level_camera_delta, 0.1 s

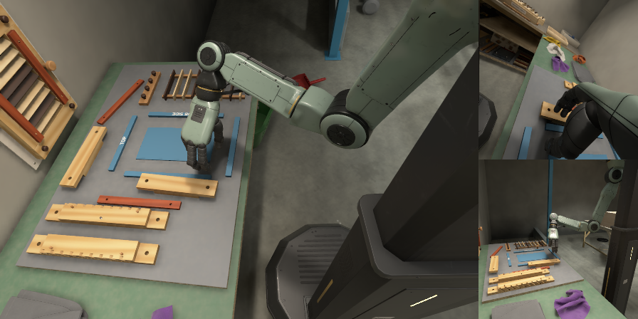R -141 636 478, 0 100 -1, -49 -1 -87, 57, tips 19 18 149, 31 94 150, 8 95 150, -14 48 80. Base. Camera 746, -8 81 58, 100 10 0

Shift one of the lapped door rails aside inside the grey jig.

R444500479499482501501t500500500i500500500m500499499r500500500 B500500500
